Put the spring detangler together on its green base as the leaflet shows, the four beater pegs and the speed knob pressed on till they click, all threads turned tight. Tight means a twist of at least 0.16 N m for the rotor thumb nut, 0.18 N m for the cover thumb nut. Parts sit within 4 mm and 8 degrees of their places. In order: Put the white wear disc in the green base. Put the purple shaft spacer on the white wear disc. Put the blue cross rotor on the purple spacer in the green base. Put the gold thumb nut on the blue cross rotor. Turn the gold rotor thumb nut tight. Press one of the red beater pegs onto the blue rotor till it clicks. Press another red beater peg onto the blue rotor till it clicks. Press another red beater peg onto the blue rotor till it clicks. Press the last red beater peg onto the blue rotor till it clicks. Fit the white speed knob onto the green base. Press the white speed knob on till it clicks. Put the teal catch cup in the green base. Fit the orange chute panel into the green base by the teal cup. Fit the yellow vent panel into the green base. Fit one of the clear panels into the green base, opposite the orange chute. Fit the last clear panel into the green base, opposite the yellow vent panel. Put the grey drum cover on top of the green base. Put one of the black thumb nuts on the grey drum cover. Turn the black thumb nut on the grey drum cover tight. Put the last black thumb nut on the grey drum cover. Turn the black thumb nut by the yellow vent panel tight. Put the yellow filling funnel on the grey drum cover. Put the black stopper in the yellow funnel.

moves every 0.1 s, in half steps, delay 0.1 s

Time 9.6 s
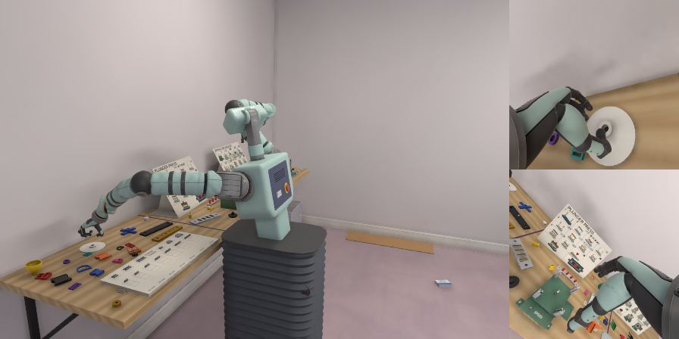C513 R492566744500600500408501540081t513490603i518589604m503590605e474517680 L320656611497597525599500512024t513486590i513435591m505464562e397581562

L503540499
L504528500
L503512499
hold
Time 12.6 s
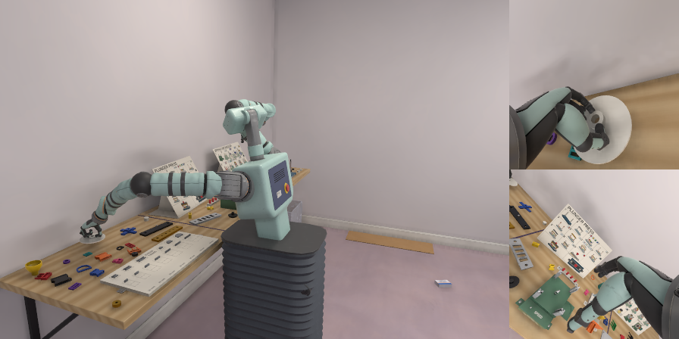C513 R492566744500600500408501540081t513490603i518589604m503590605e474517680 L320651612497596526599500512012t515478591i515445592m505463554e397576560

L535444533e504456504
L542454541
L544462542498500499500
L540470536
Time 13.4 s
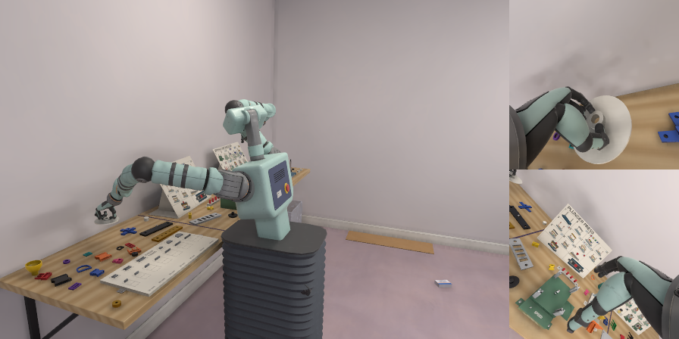C513 R492566744500600500408501540081t513490603i518589604m503590605e474517680 L332638624497597526599500512013t515478591i515445592m505463553e399565561

hold
hold
B498497500
B496491500
B493484500
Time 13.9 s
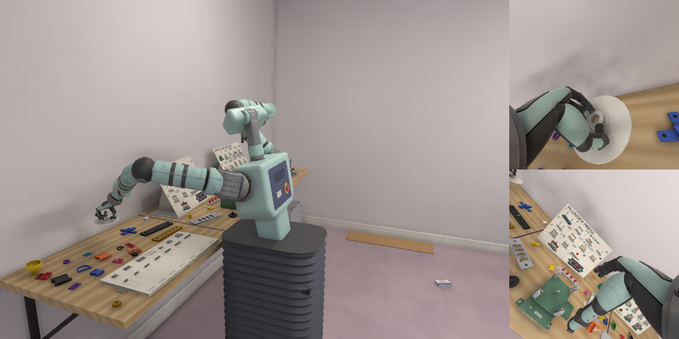C513 R493566744501600500408501540081t513490603i518589604m503590605e475517680 L332639624498597526599499512013t515478591i515445592m505463553e399565561

B490477500
B487471501
B484465501
B482460501
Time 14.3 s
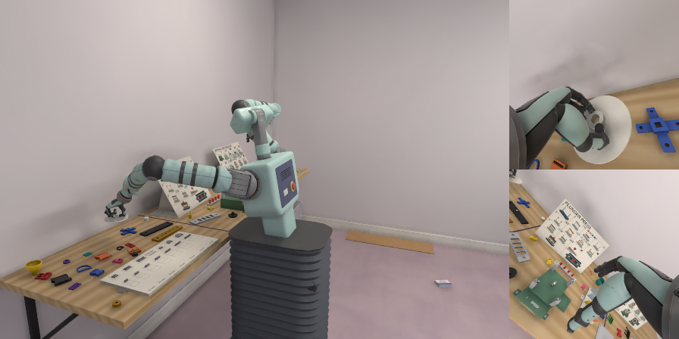C513 R502566753500600500408501539081t513490603i518589604m503590605e482517687 L341638632497597526599500512013t515478591i515445592m505463553e407565568

B480455501
B478450500
B476446500
B474443501
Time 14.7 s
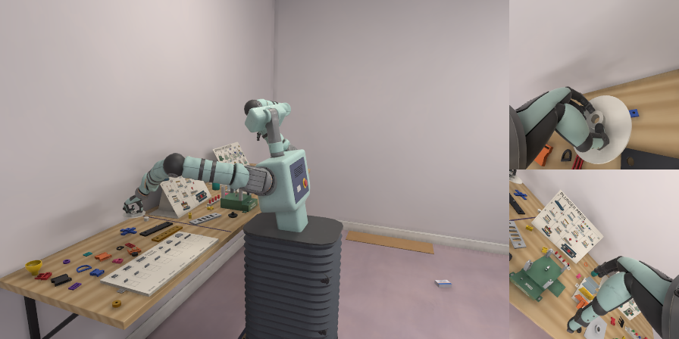C513 R518566767501600500408501539081t513490603i518589604m503590605e498517701 L358638647497597526599499512013t515478591i515445592m505463553e422565582

B473440501
B472437501
B471436501
B470435501
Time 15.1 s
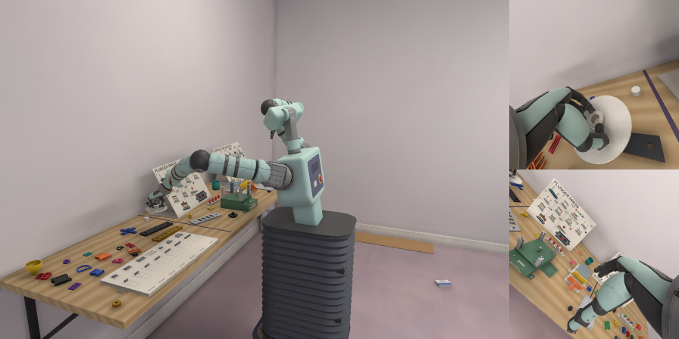C513 R542566790500600500408501539081t513490603i518589604m503590605e524517726 L382638669497597526599499513013t515478591i515445592m505463553e450565607

B471435501
B471435501
B472436501
B473438501
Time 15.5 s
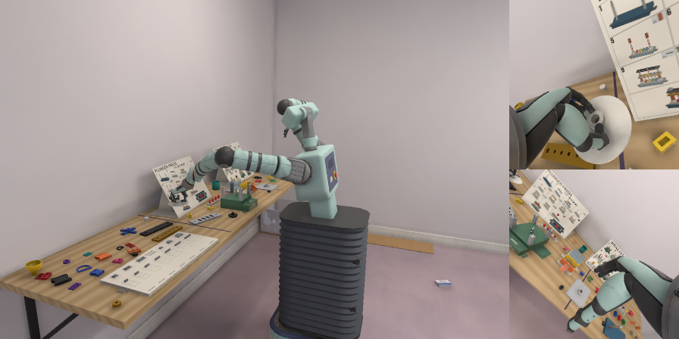C513 R562566809500600500408501539081t513490603i518589604m503590605e541517742 L403638688497597526599500513013t515478591i515445592m505463553e467565623

B474442501
B475445501
B476448501
B479453501
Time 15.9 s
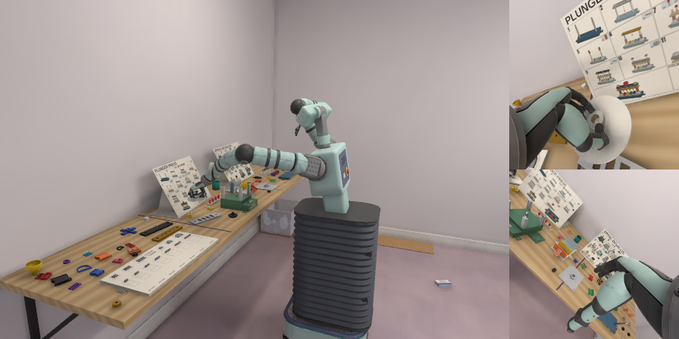C513 R582566828500600500408501538081t513490603i518589604m503590605e562517761 L423638706497597526599500513013t515478591i515445592m505463553e488565642

B481458500
B483463500
B486469501
B489475501
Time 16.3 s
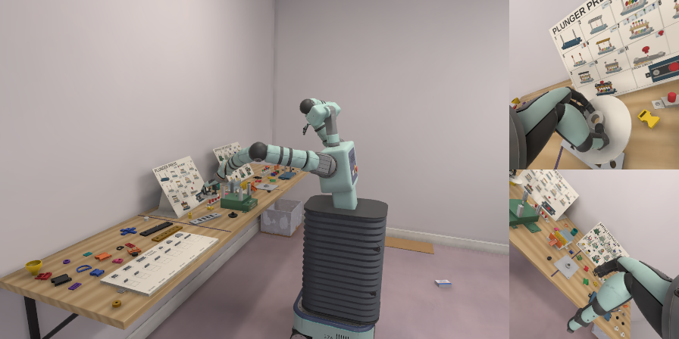C513 R596566842500600499408501538081t513490603i518589604m503590605e577517776 L437638720497597525599500514013t515478591i515445592m505463553e503565656

B492481500
B495488500
B497495500
hold
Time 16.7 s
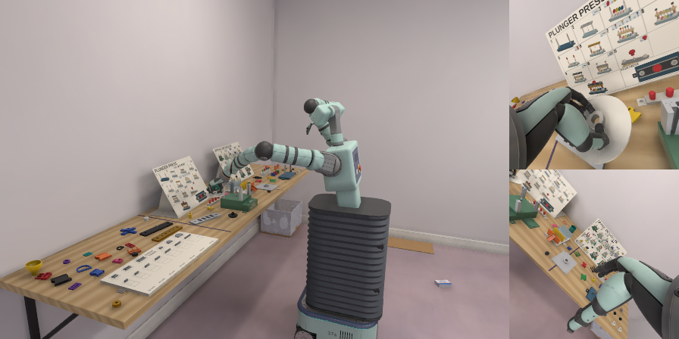C513 R602566848500600499408500538081t513490603i518589604m503590605e583517782 L443638725497597525599500514013t515478591i515445592m505463553e510565662

hold
hold
Lt499494498i501509495m500500499
hold
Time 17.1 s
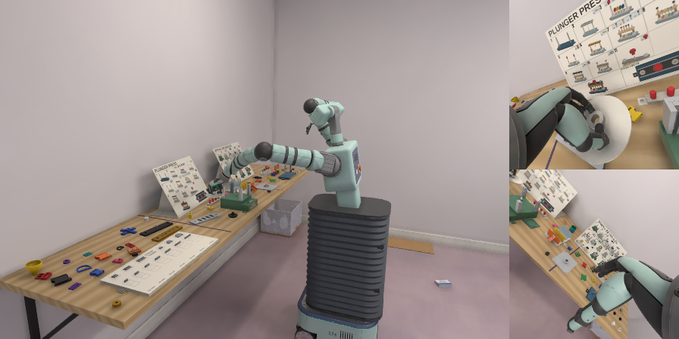C513 R601566846501600500408501538081t513490603i518589604m503590605e584517782 L443638724497597526599499514013t515478591i515445592m505463553e510565663

hold
hold
hold
L504474502
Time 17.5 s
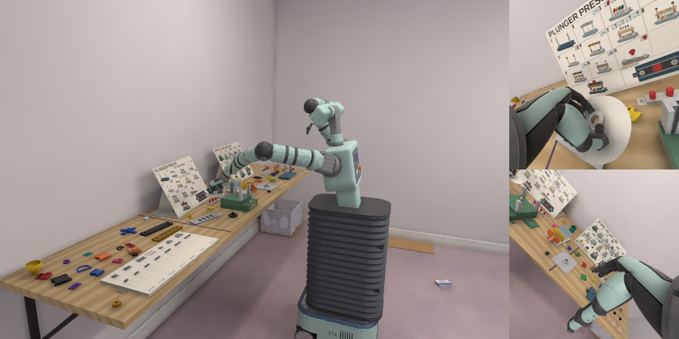C513 R601566847500600500408501538081t513490603i518589604m503590605e584517782 L443638724497597526599500514013t514479591i514445592m505463552e510565662

L510452507
L525448521
L538454537
L552468553
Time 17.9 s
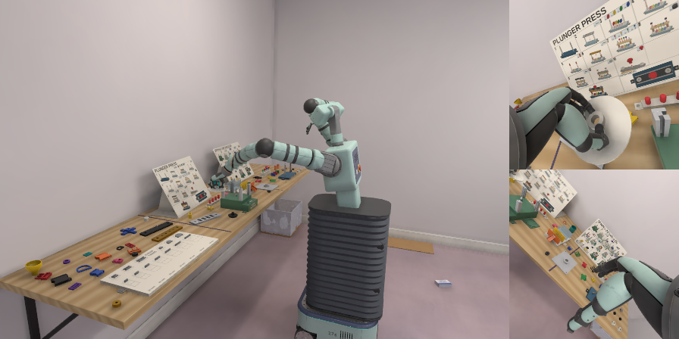C513 R601566847500600500408501538081t513490603i518589604m503590605e584517782 L447629729497597526599500514013t514479591i514445592m505463552e512559663

L562482564500502500500
L568488570e501482547
L572492571e506480555
L567494567
